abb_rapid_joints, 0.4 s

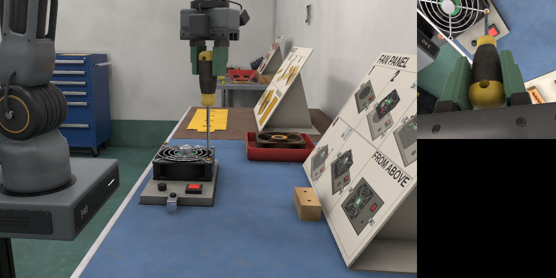R joints 7 2 98 0 79 -74, 443 -49 238, -1 0 -100, 92 -40 -1, 31. Torso joints 398. Base. Camera 503 -768 288, -8 97 -25, 100 9 1
MoveAbsJ [7.3,2.5,98.4,0.1,79.5,-73.9], vmax, fine, tool0;
g_MoveTo 31.3;
Set_torso [398.5];
Set_base [0.0,0.0,0.0];

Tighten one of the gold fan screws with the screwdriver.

MoveAbsJ [7.2,2.6,98.6,-0.1,79.2,-74.4], vmax, fine, tool0;
g_MoveTo 21.8;
